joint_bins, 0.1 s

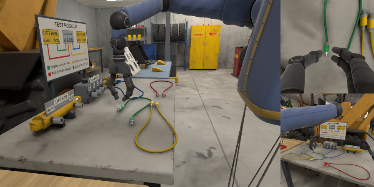R joints 107 32 -114 112 -71 7 -7, 701 -123 76, 0 1 -100, -100 8 1, 27, tips 0 -25 177, 15 25 179, -15 24 178. Torso joints 680. Base. Camera 332 758 354, 28 -92 -27, -96 -28 -2

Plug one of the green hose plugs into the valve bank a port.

127 127 128 127 127 128 128 44 128 128 128 128 128 128 128 128 128 128 128 128 128
